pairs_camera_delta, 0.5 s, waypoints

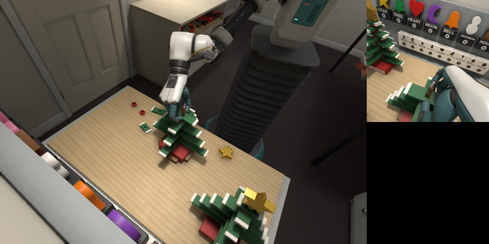R -1 -16 589, 25 78 58, -54 61 -58, 13, tips 17 27 107, 17 65 109, 7 45 62, -10 43 56, -22 42 51. Base. Camera 637, 11 -63 -77

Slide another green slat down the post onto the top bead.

position x=+0 y=+0 z=+0 grip=+9 thumb thumb_x=-1 thumb_y=-6 thumb_z=+0 index index_x=-1 index_y=+9 index_z=-1 middle middle_x=+0 middle_y=-1 middle_z=+6 ring ring_x=+0 ring_y=+0 ring_z=+4 little little_x=+1 little_y=-2 little_z=+5 | base forward=+0 left=+0 turn_left=+0.0
